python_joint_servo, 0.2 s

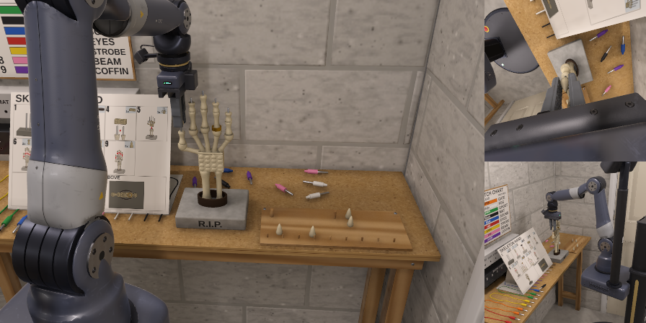R joints -2 22 82 0 76 -97, 488 18 259, 0 -1 -100, 99 17 0, 14. Torso joints 508. Base. Camera -329 -404 674, 82 28 -50, 31 -95 -1
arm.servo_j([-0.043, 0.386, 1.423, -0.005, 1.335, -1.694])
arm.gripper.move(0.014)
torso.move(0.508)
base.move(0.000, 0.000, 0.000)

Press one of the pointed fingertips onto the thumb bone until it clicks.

arm.servo_j([-0.043, 0.391, 1.435, -0.005, 1.319, -1.694])
arm.gripper.move(0.000)
